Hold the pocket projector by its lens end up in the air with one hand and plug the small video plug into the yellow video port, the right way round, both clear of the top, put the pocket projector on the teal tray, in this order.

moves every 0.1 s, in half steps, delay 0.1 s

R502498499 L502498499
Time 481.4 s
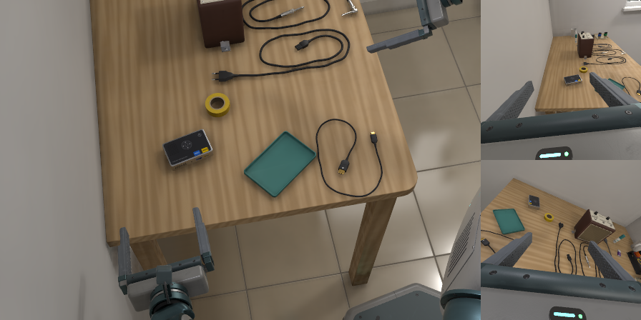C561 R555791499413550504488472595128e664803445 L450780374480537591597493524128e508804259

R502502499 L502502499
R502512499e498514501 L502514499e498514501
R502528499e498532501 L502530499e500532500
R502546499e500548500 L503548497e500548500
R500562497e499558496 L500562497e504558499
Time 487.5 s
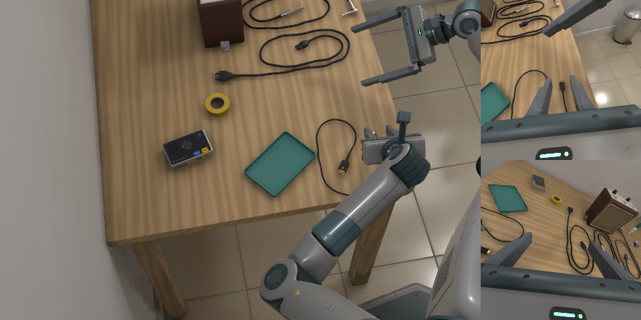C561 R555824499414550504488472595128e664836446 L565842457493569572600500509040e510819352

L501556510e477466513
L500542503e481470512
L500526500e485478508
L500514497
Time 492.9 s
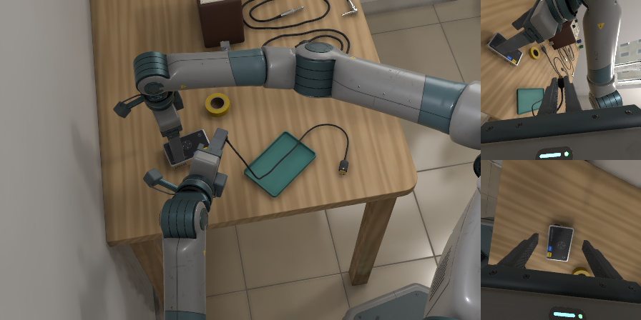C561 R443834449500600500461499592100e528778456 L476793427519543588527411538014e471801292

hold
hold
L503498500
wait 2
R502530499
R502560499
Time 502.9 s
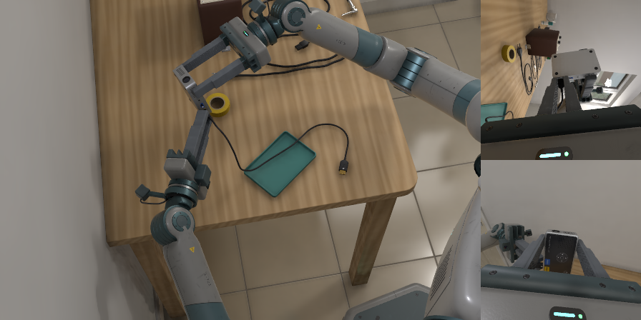C561 R457786456417517447451520585070e587816480 L467801446521503598476403508014e489824307

R504498489496496498500 L497498500500498500500
R501498492499496498500 L500498497
R499500496500498500500 L502496496500500500500
R499500498501498502500 L503496495
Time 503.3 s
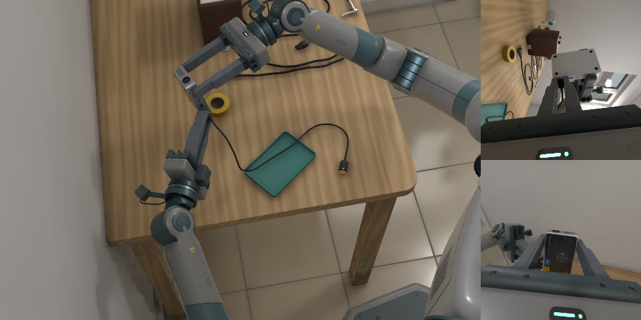C561 R457786456417517447450520584070e587816480 L466801446520503598476403508014e489824307

R500500500503500503500 L503496495500502500500
R498498501
hold
hold
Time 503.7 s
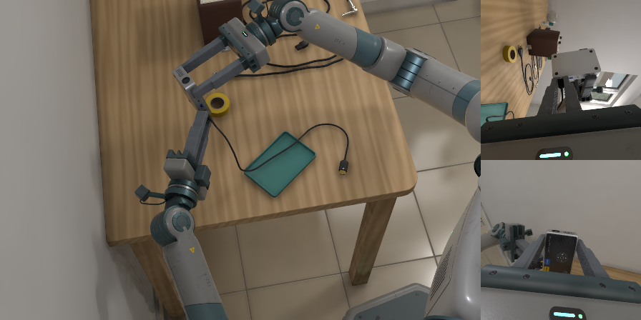C561 R457787456417516446449520584070e587817480 L466801446521503598476403508014e488824306

R502498499503500500500 L505496496502502499514
L503498497
R503496495500500500500 L502500499502500499500
hold
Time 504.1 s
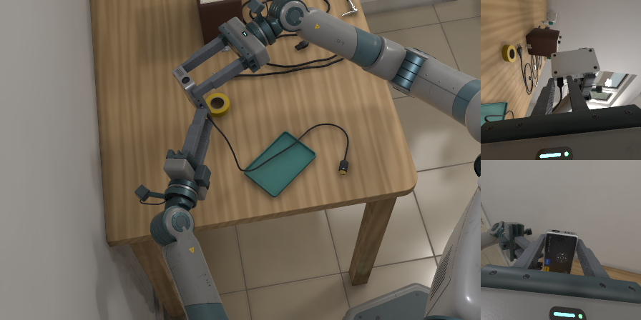C561 R457787456417517446449519584070e586816480 L466801446521503598476403508028e488824306

hold
L499498496
L492498485
R505494496 L483500472
R521484500505498496500 L472502450
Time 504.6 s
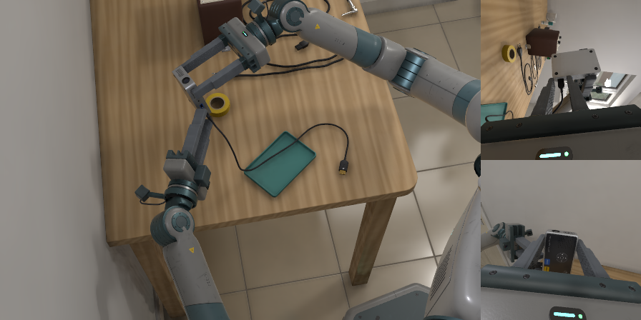C561 R457787456417517446449519584070e587816480 L466802445521502598475403508028e489824306

R544468501511496491500e512468529 L465502430
R579446508520492483500e529438554 L472500410
R607428510528490478500e541412571 L482500398
R628420512534488472500 L497498388
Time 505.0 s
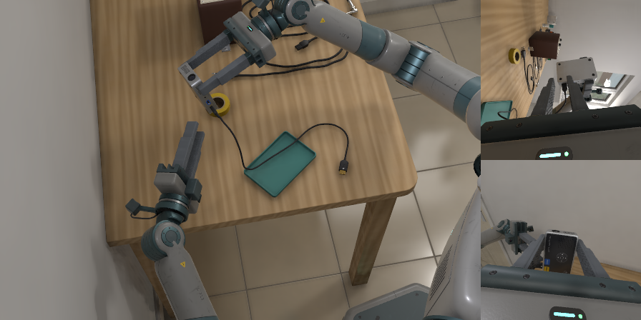C561 R462783457419522446449518584070e589813484 L461802437521503598475403508028e488825300

R641418512537486470500 L504496390
R648420511539484468500 L508496415
R652424510540482467500
R657430506542480466500
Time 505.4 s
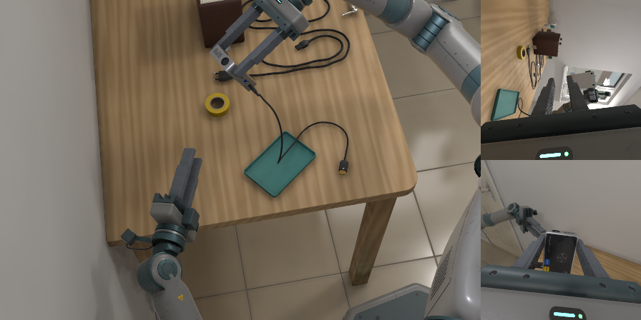C561 R482771459427544447445510583070e598795496 L461802420520503598476403508028e489826285

R661438505543480464500
R666448501546478462500
R669462495551478458500e527384527
R663486485554478455500e530378522
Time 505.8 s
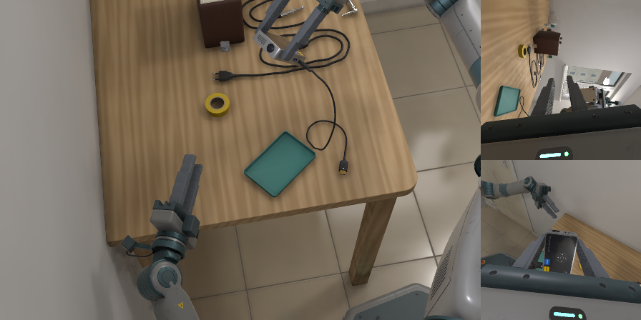C561 R510761460445570455437501578070e605771505 L461802418521503598475403508028e490827283

R650518477554478452500e530386516
R618560465553480451500e514404509 Le500500503
R582598457548484452500e487426503
R537626451541490459500e455458497
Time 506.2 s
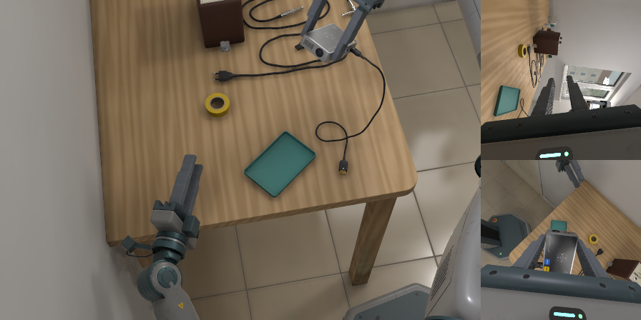C561 R530763458465589471429495571070e609758507 L462802418521502598475403508028e490827283

R500640449533494465500e435480496
R472644450524496473500e413510489
R455644452518498478500e405534485
R442640455514500482500e394550476
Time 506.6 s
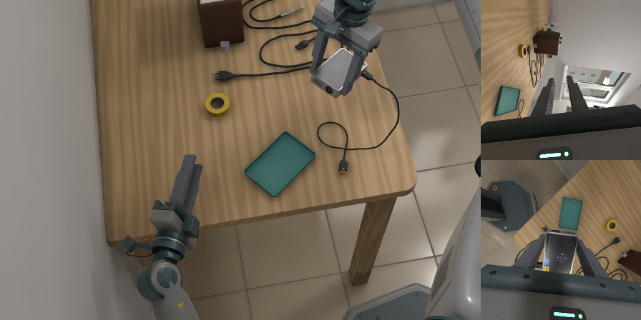C561 R532784450486598489425497567070e601753506 L461802418521502598475403508028e490827283

R433638455512502487500
R425634457509504489500
R420634458509504492500
R416632459508504493500
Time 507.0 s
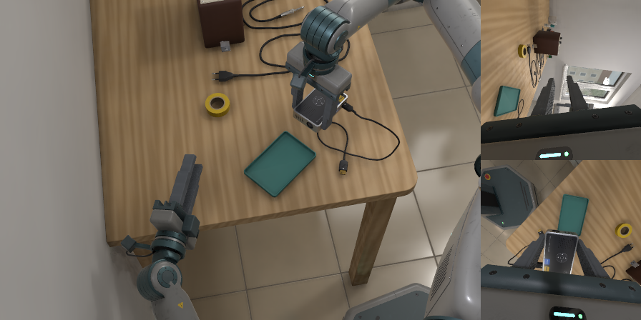C561 R522806444495600496425499567070e585762502 L461802418521503598475403508028e490826283

R413632462506504495500
R410630462505504496500
R412624463503504497500
R435590472
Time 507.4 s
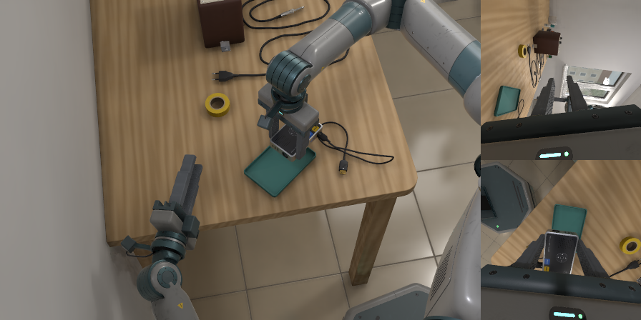C561 R509827438500600499427500568070e571774495 L461802418521503598475403508028e490826283

hold
R486518493
hold
hold
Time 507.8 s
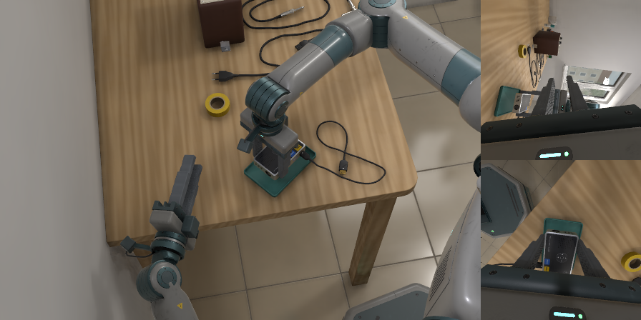C561 R501839435500600500428500569070e565780490 L461802418521502598475403508028e490826283

hold
hold
hold
hold
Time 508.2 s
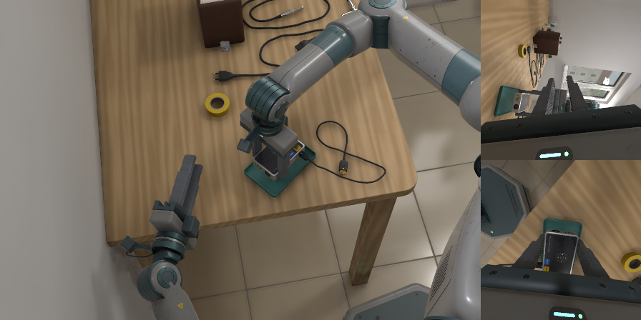C561 R501839435500600500428500569070e565780490 L461802418521502598475403508028e490826283

R503496500
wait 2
R501516502
R501534502502502499500
R501548502
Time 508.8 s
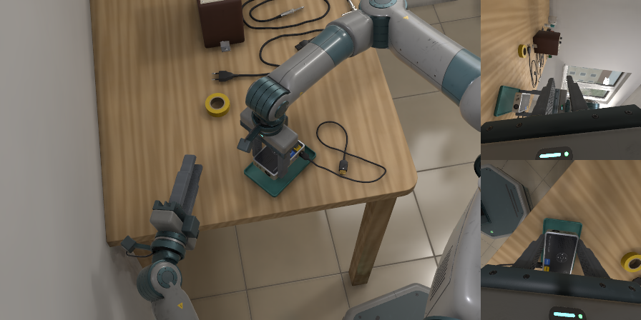C561 R501839435500600500428500569070e565780490 L461802418521502598475403508028e490826283

R501550502
R501542502
R501530502
R502522499
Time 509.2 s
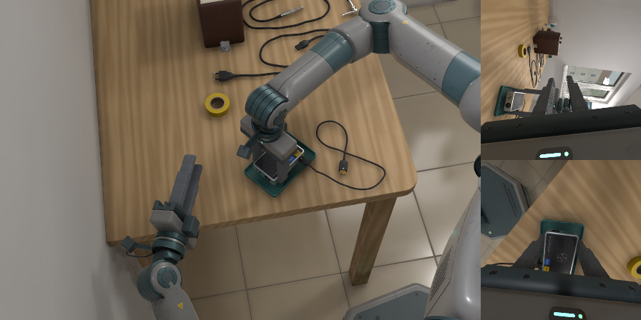C561 R501847435500600500428500570070e566784489 L461802418521502598475403508028e490826283

R502514499
R502508499
hold
hold
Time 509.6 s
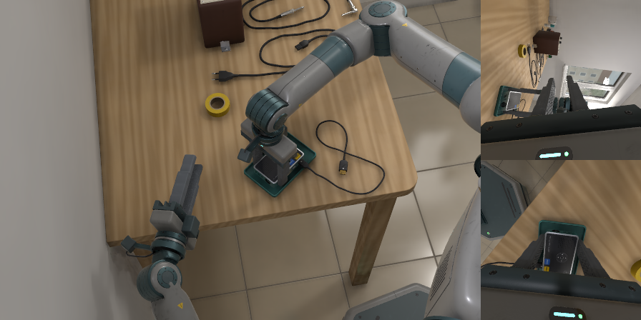C561 R501850435500600500428500570070e566786489 L461802418521502598475403508028e490826283

R502502499500500500520
hold
R502502499
hold
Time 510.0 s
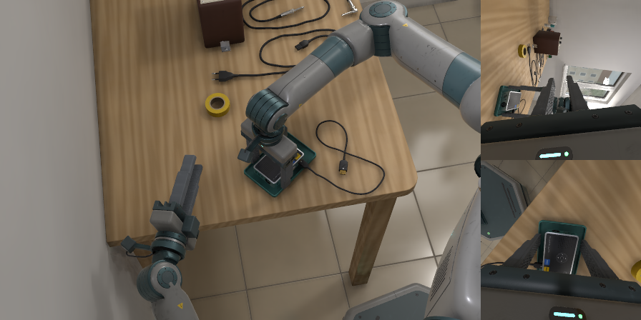C561 R501850435500600500428500570089e566786489 L461802418521502598475403508028e490826283

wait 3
R502498499
R502494499
R502480499
R502462499
R502438499
R503420500
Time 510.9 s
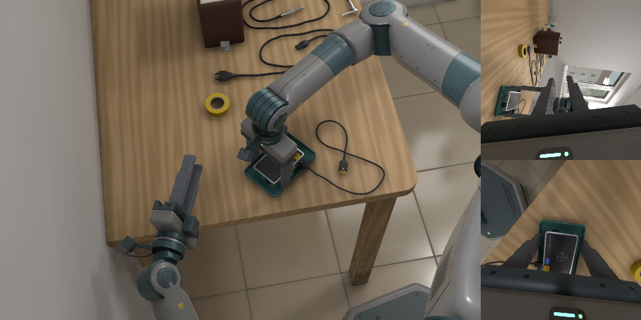C561 R501848435500600500428500570090e566785489 L461802418521502598475403508028e490826283

R502404499
R502398499
R502420499
R502452499502500499500
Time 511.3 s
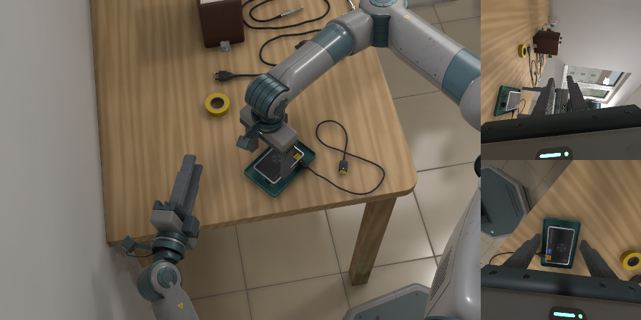C561 R501835435500600500428500570090e565779490 L461802418521502598475403508028e490826283

R502478499
hold
hold
hold
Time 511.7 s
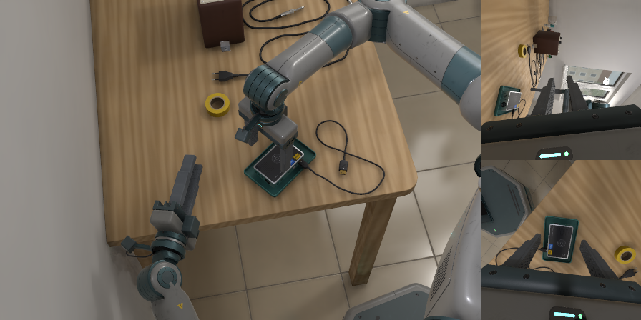C561 R501829435500600500428500570090e563776490 L461802418521502598475403508028e490826283

hold
hold
hold
hold
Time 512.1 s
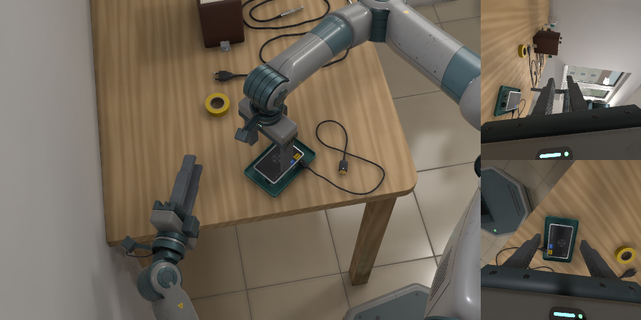C561 R501829435500600501428500570090e563775490 L461802418521502598475403508028e490826283

hold
hold
hold
hold
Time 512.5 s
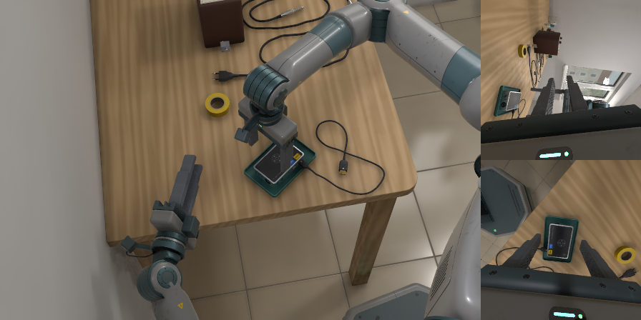C561 R501829435500600501428500570090e563775490 L461802418521502598475403508028e490826283

done
